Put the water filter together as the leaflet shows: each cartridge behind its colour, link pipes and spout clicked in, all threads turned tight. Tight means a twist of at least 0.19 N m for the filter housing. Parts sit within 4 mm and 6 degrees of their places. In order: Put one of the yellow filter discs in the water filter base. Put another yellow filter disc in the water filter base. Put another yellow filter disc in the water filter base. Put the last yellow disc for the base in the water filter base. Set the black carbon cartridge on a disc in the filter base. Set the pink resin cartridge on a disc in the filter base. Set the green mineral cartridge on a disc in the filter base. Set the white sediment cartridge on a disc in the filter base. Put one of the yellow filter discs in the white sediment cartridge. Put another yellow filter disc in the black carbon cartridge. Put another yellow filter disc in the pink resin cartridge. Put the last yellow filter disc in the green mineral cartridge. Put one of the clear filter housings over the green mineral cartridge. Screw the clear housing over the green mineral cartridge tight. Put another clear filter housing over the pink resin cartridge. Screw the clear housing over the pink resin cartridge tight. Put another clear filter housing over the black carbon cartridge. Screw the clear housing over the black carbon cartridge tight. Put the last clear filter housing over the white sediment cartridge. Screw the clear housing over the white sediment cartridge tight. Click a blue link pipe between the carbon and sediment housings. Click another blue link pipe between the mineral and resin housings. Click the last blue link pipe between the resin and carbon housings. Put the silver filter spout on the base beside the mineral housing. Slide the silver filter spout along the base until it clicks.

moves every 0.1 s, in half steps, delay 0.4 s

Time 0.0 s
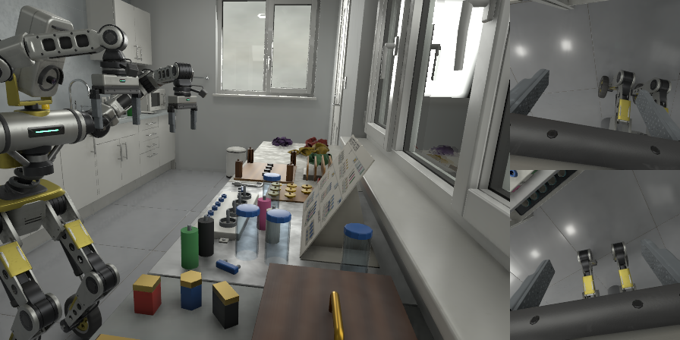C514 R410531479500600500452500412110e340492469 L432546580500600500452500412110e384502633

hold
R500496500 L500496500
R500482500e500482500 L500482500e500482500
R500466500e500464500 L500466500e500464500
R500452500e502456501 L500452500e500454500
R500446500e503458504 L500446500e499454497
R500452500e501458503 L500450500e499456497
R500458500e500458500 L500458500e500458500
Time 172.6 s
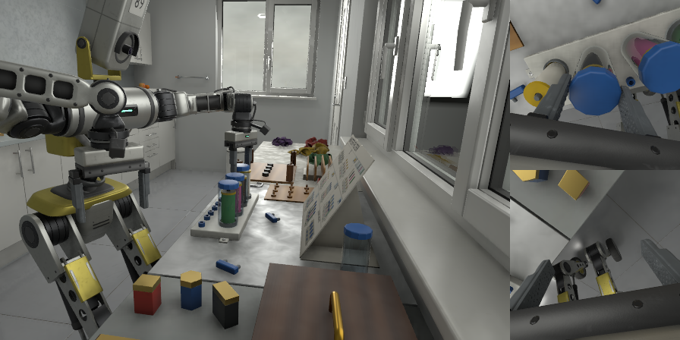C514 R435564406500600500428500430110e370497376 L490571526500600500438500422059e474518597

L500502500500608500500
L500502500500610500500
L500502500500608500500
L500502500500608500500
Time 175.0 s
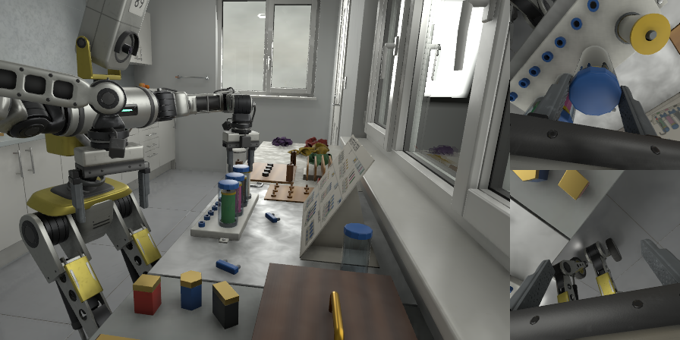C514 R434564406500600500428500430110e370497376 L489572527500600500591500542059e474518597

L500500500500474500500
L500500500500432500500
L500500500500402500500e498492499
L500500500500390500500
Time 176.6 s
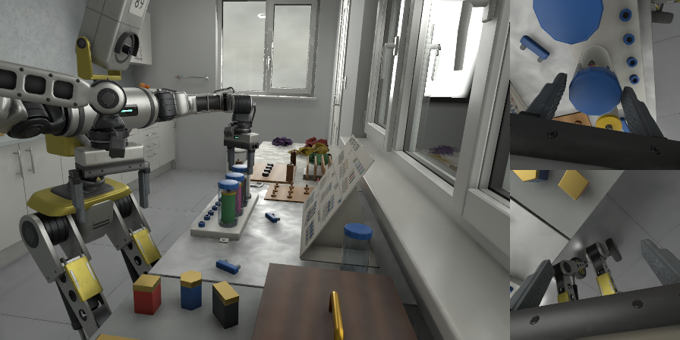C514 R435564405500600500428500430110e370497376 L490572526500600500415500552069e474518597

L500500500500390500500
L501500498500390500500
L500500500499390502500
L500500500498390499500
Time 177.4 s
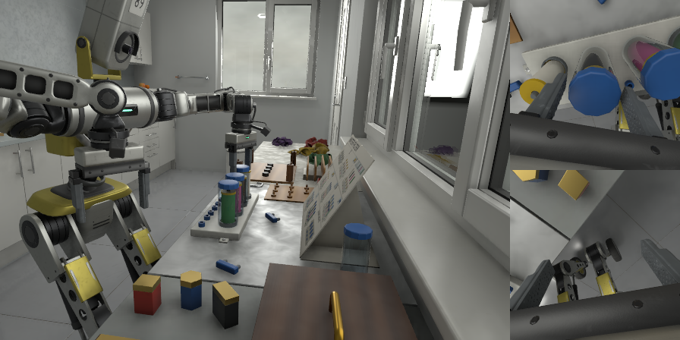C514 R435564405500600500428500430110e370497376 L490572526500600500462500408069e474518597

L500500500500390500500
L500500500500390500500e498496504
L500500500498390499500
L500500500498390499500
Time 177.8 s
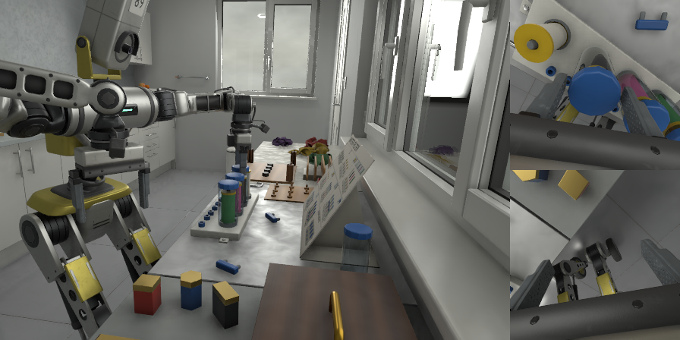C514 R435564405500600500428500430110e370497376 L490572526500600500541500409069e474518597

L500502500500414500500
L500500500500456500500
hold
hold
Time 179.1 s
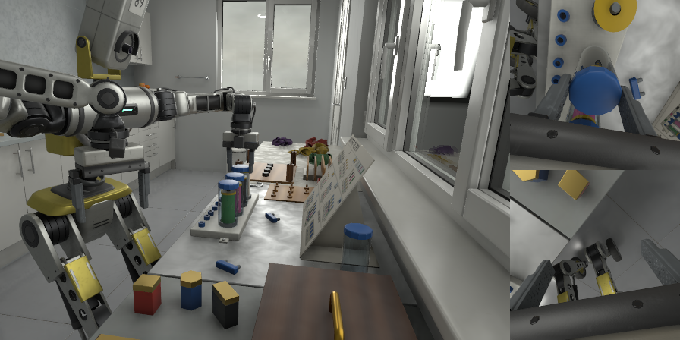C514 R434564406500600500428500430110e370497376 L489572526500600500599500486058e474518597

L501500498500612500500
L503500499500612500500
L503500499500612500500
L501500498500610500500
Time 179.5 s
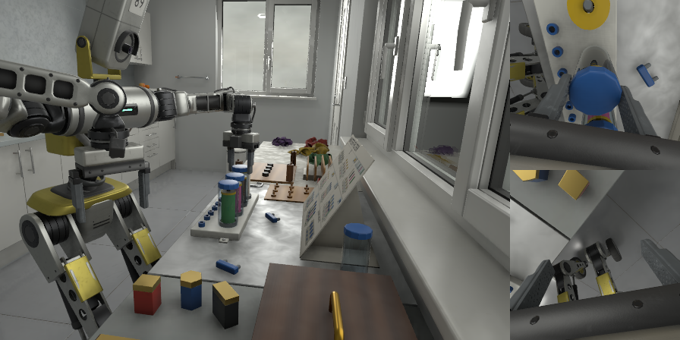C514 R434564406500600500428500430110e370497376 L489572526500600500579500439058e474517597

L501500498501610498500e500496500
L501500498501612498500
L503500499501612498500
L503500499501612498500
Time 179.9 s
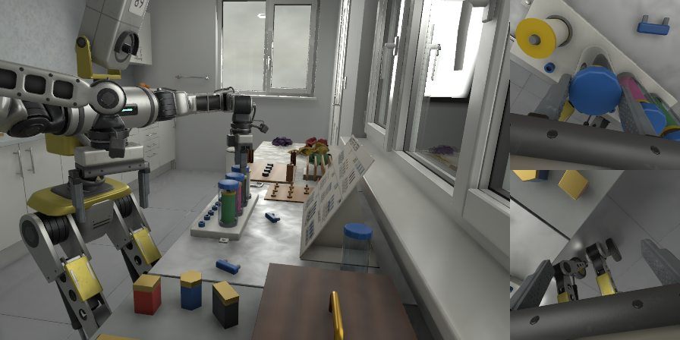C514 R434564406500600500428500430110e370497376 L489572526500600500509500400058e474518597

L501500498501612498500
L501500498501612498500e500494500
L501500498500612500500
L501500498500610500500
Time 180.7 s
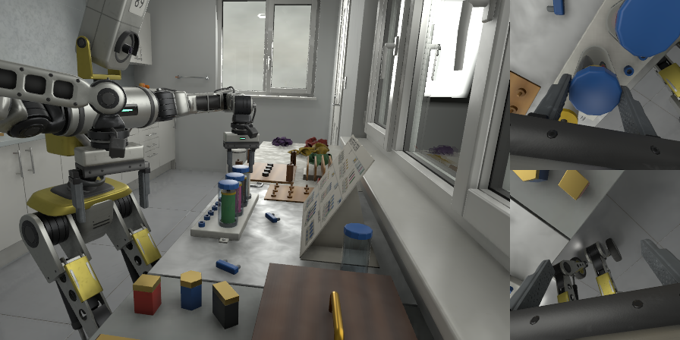C514 R435564406500600500428500430110e370497376 L489572527500600500401500487058e474517597

L501500498498610499500e498498499
L501500498498610499500
L501500498500610500500
L501500498500612500500
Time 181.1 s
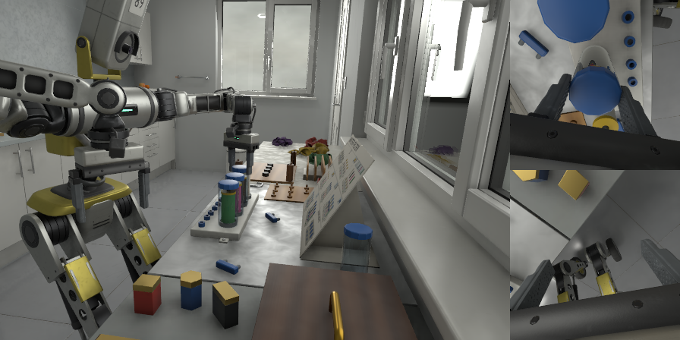C514 R434564405500600500428500430110e370497376 L489572527500600500423499563058e474518597

L501500498500612500500e499496502
L501500498500610500500
L501500498500610500500
L501500498500610500500
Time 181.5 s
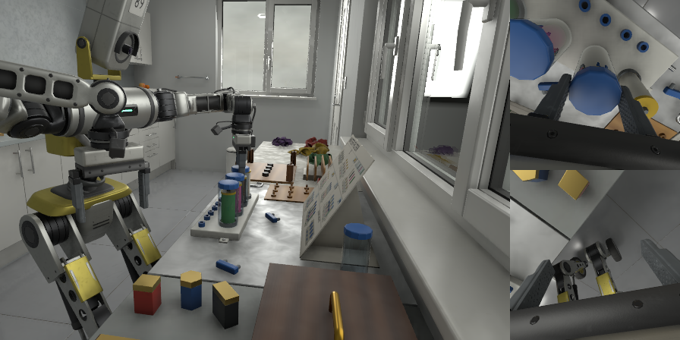C514 R434564406500600500428500430110e370497376 L489573526500600501492499600058e474518597

L501500498500586500500
L501500498500544500500
hold
hold
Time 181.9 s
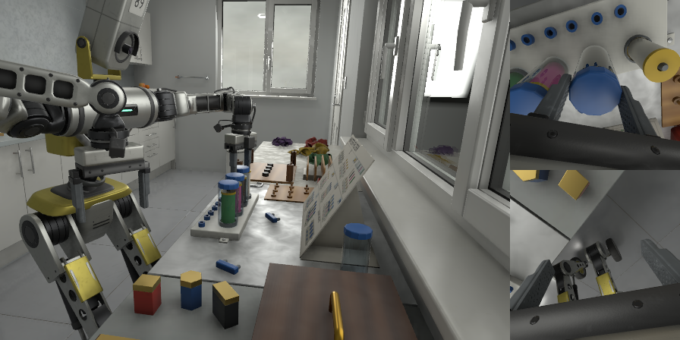C514 R435564406500600500428500430110e370497376 L489573526500600500568500574058e474518597

L501500498500498500511
hold
hold
L499500502500500500500
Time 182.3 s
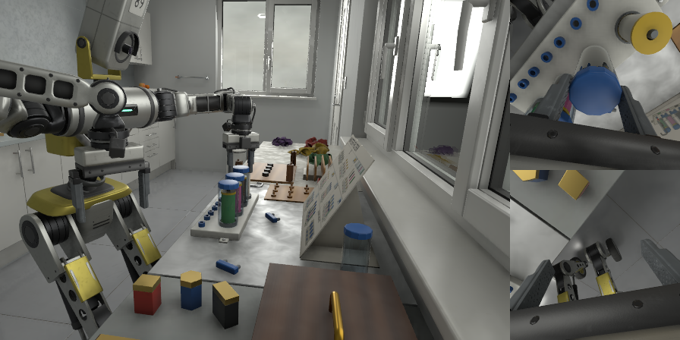C514 R434564406500600500428500430110e370497376 L489573526500600500591500541058e474518597

L499500502500492500500
L500500500500454500500
L500500500500414500500
L500500500500394500500e498496504
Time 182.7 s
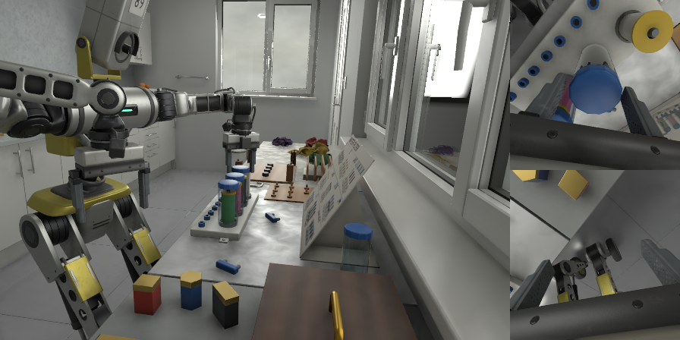C514 R434564405500600500428500430110e370497376 L490573526500600500591500542069e474518597

L500500500500390500500
L500500500500390500500
L500502500500390500500
L502500501500390500500
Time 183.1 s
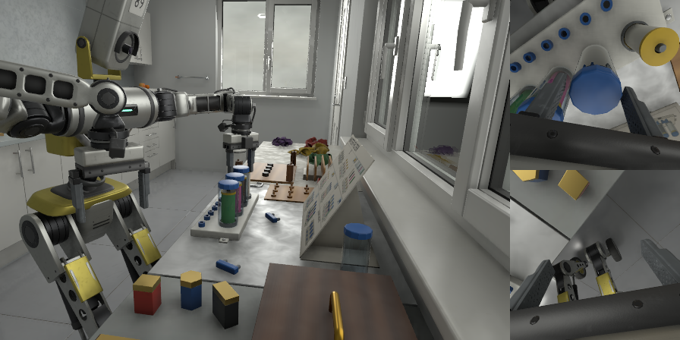C514 R435564405500600500428500430110e370497376 L490573526500600500566500575069e474518597

L500500500500390500500e498496504
L500500500500390500500
L500500500500390500500
L500500500500390500500
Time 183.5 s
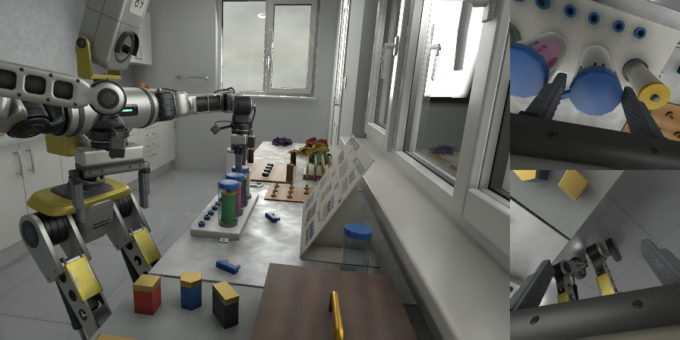C514 R435564405500600500428500430110e370497376 L490573526500600500490500600069e474518597

L500500500500388500500
L500500500500388500500e498496504
L500500500500390500500
L500500500498390499500
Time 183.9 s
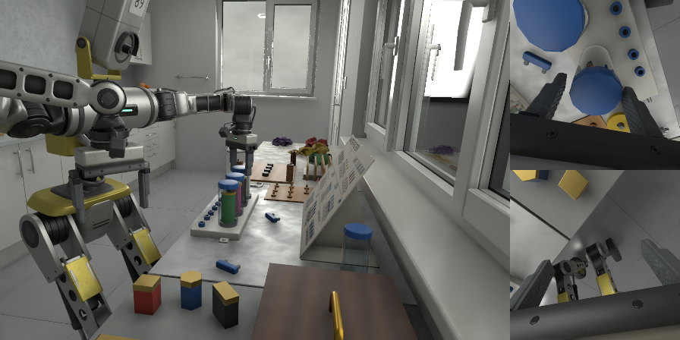C514 R434564405500600500428500430110e370497376 L490573526500600500428500569069e474518597

L500500500500390500500
L500500500500390500500
L500500500500390500500e499496502
L500500500500390500500
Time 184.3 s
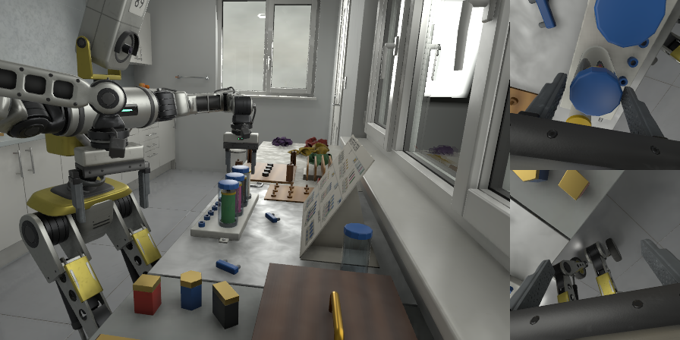C514 R435564405500600500428500430110e370497376 L490573526500600500401500484069e474518597

L500500500500390500500
L500500500500390500500
L500500500498390499500
L500500500498390499500e496496503
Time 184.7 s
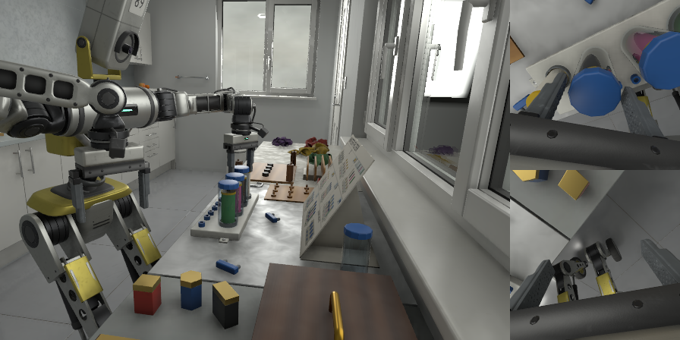C514 R435564405500600500428500430110e370497376 L490573526500600500444501417069e474518597

L500500500500390500500
L500498500500388500500
L500500500500388500500
L500500500498390499500
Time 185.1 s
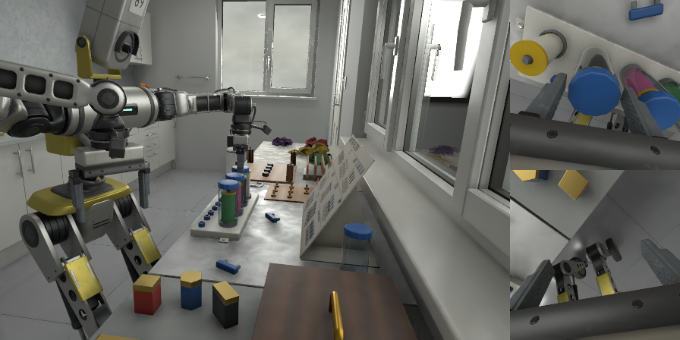C514 R434564405500600500428500430110e370497376 L490573526500600500521500402069e474518597

L500500500500398500500e498498504
L500500500500436500500
L501500498500476500500
hold
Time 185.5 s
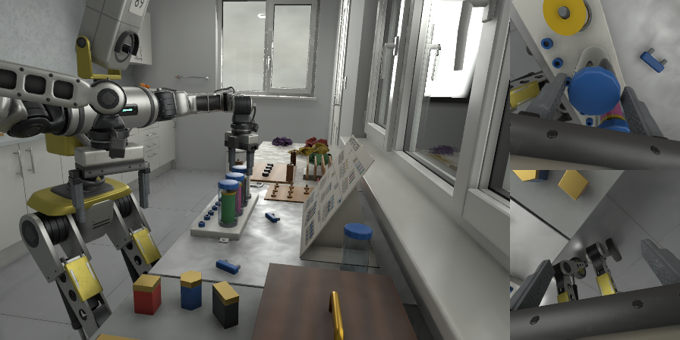C514 R435564405500600500428500430110e370497376 L490573526500600500580500441069e474518597

hold
L499500502500500500460
L499500502500500500460
L500500500500500500460
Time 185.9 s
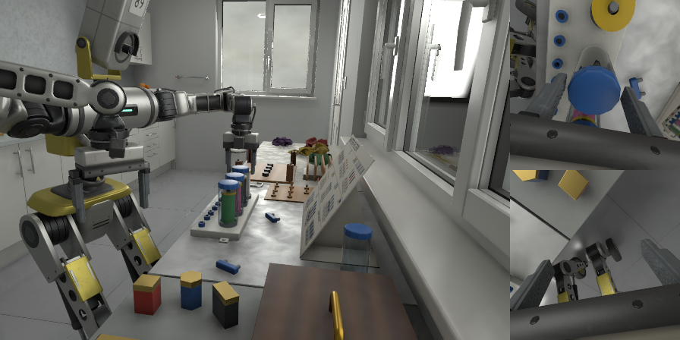C514 R434564405500600500428500430110e370497376 L490573526500600500599500485069e474517597

L502500501500500500490
L502500501500508500490
L502500501500546500490
L502500501500586500500
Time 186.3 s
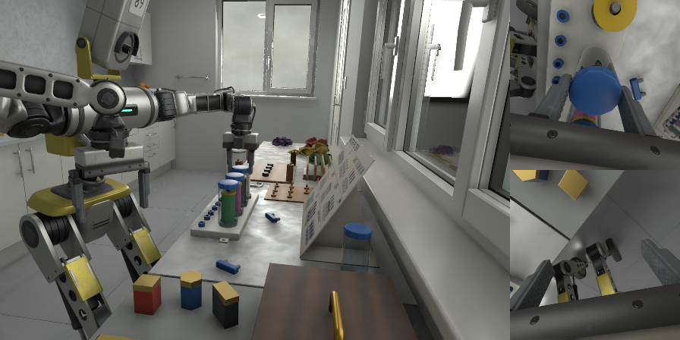C514 R434564405500600500428500430110e370497376 L489573526500600500599500486058e474517597

L502500501500606500500
L503500499500612500500e499496502
L503500499500612500500
L503500499500612500500
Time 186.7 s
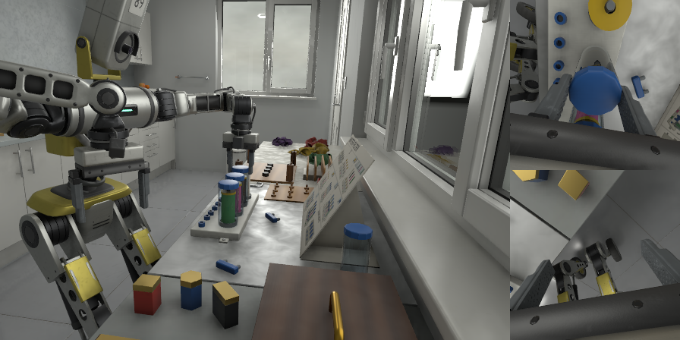C514 R434564405500600500428500430110e370497376 L489573526500600500593500464058e474518597

L503500499500612500500
L503500499500612500500
L503500499500612500500e499498502
L503500499500612500500
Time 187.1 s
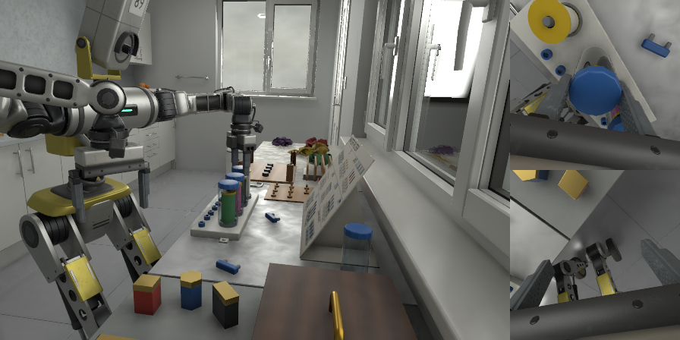C514 R434564406500600500428500430110e370497376 L489573526500600500539500408058e474518597

L503500499500612500500
L503500499500612500500
L501500498500612500500e501498498
L501500498500612500500
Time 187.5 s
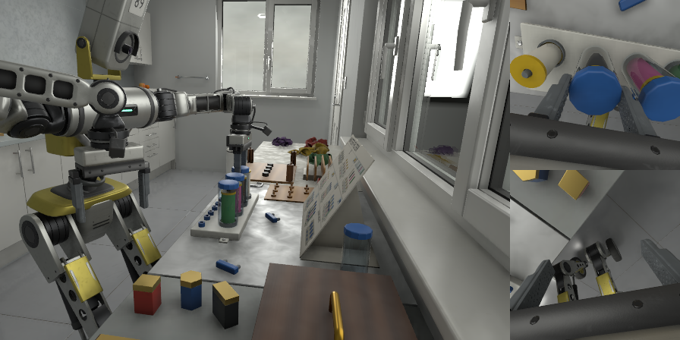C514 R434564406500600500428500430110e370497376 L489573527500600500469500405058e474518597

L501500498500612500500
L501500498500610500500
L501500498500610500500e500498500
L501500498500612500500
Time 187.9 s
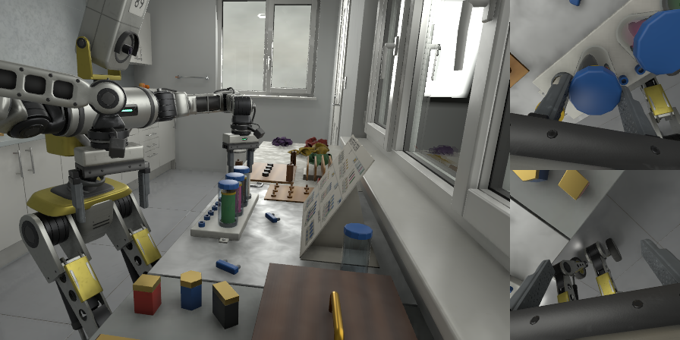C514 R435564406500600500428500430110e370497376 L489573527500600500406500467058e474518597

L501500498500612500500
L501500498500610500500
L501500498500610500500e501496498
L501500498500612500500
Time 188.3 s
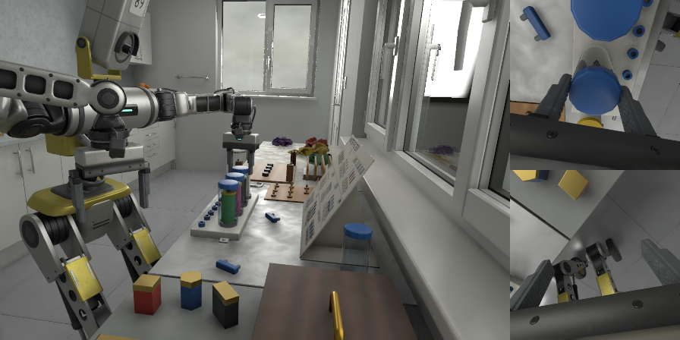C514 R434564406500600500428500430110e370497376 L490573527500600500411500546058e474518597

L501500498500612500500
L501500498500610500500
L501500498500610500500
L500500500500610500500
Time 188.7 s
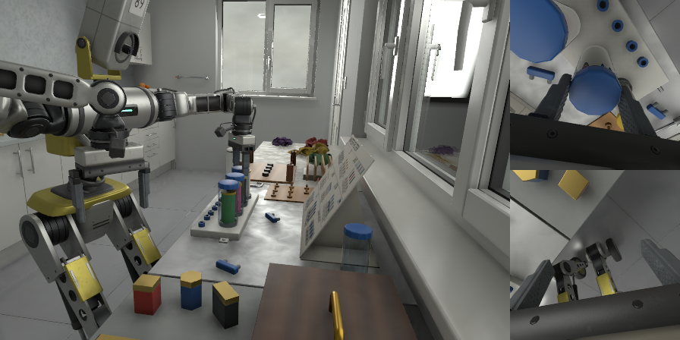C514 R435564406500600500428500430110e370497376 L490573527500600500473500596058e474518597

L500500500500610500500e497492501
L500500500500604500500
L500500500500566500500
hold
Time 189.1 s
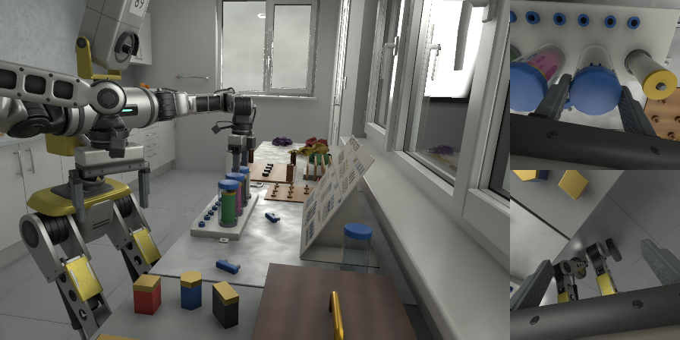C514 R434564406500600500428500430110e370497376 L490573526500600500542500591058e474518597

L500500500500504500500
hold
hold
L500500500500500500511
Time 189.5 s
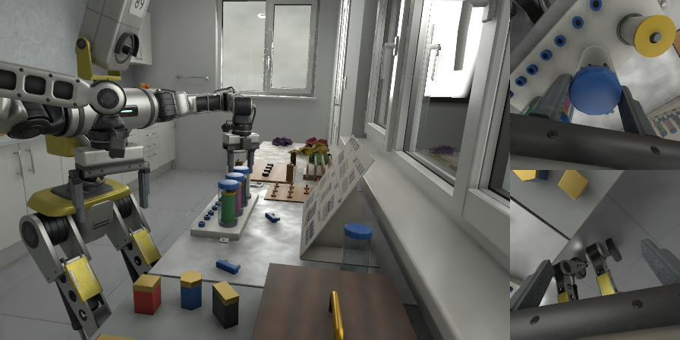C514 R434564406500600500428500430110e370497376 L489573526500600500590500544058e474518597

hold
hold
hold
L500500500500492500500
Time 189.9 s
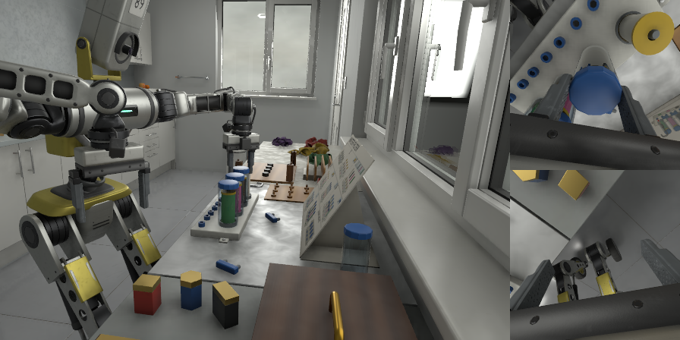C514 R435564405500600500428500430110e370497376 L489573526500600500591500542058e474518597

L500500500500454500500
L500500500500414500500
L500500500500394500500
L500500500500390500500
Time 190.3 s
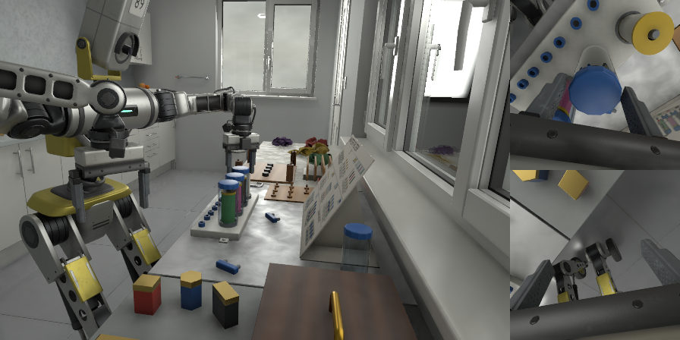C514 R435564405500600500428500430110e370497376 L490573526500600500591500542069e474518597

L500500500500390500500
L500500500500390500500
L500500500500390500500e499496502
L500500500500390500500
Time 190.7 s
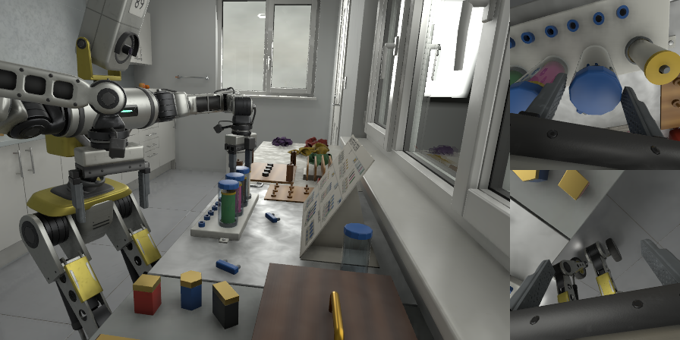C514 R435564405500600500428500430110e370497376 L489573526500600500549500587069e474518597

L500500500500390500500
L500502500500388500500
L500500500500388500500
L500500500500390500500e500494496
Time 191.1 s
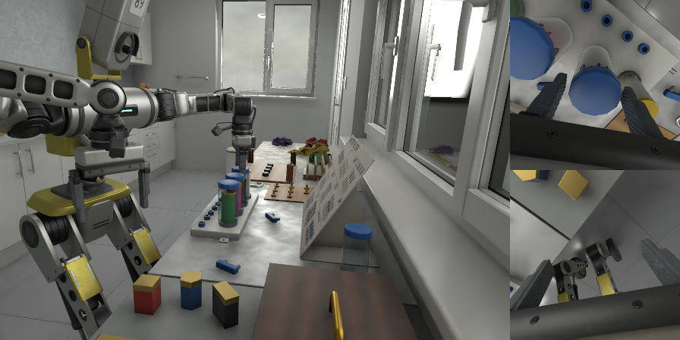C514 R435564405500600500428500430110e370497376 L490573526500600500470500595069e474518597

L500500500500390500500
L501498498500390500500
L500500500500390500500
L500500500500390500500
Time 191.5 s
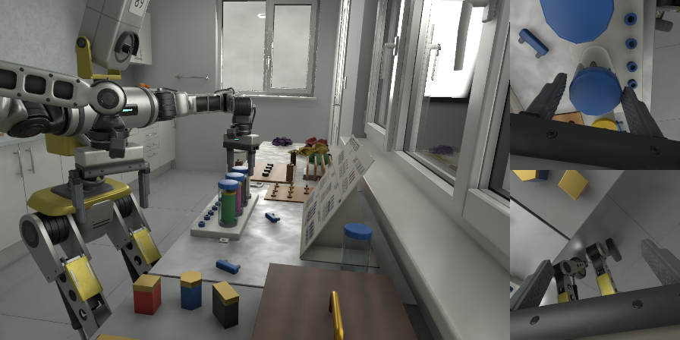C514 R434564406500600500428500430110e370497376 L489574526500600500406500534069e474518597

L500500500500390500500
L500500500499390502500
L500500500499390502500e497492501
L500500500500390500500
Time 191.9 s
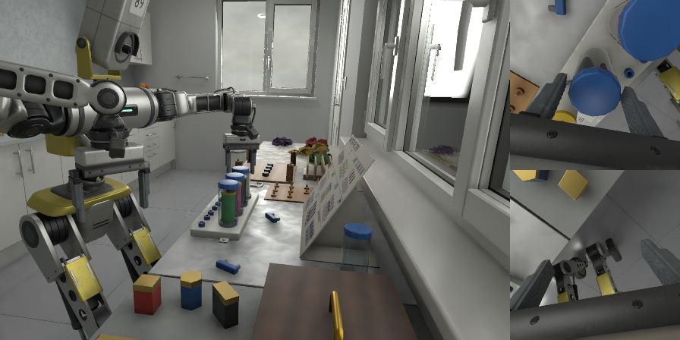C514 R435564405500600500428500430110e370497376 L490573526500600500407500464069e474518597

L500500500500390500500
L500500500500388500500
L500500500500388500500
L500500500500390500500
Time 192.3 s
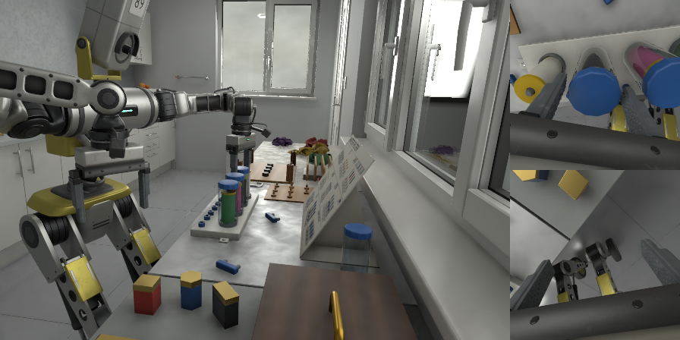C514 R434564406500600500428500430110e370497376 L490573526500600500462500408069e474518597

L500500500500390500500
L500500500500390500500
L500500500500390500500e499494502
L500500500500398500500
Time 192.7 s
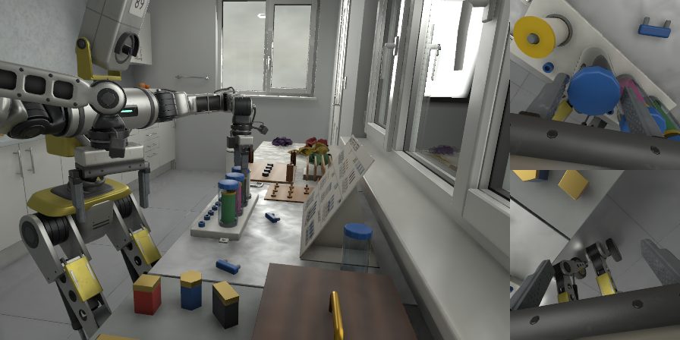C514 R435564405500600500428500430110e370497376 L490573526500600500541500409069e474518597

L500500500500434500500
hold
hold
hold
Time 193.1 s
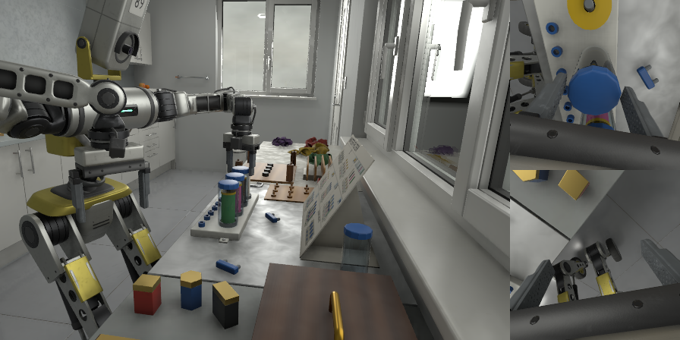C514 R435564405500600500428500430110e370497376 L490573526500600500597500475069e474517597

hold
L500500500500500500460
L500500500500500500460
L500500500500500500460
L502500501498500499490
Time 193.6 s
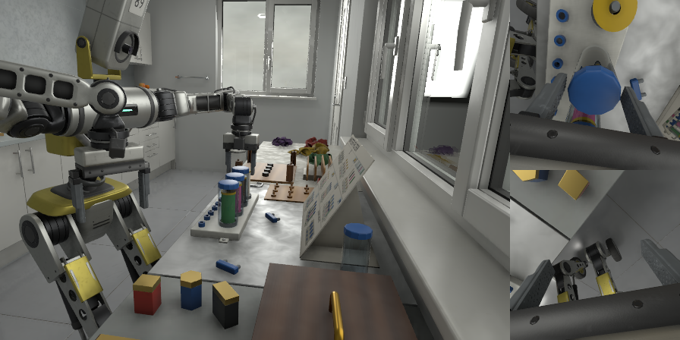C514 R434564405500600500428500430110e370497376 L490573526500600500599500486069e474517597

L502500501498506499490
L502500501501542498490
L502500501501582498500
L502500501501602498500
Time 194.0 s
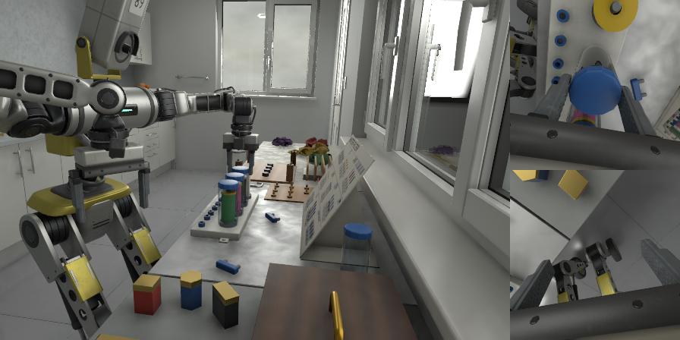C514 R434564405500600500428500430110e370497376 L489573526499600500599501486059e474517597

L503500499501604498500
L503500499499604497500
L503500499499604497500e497494501
L503500499499604497500
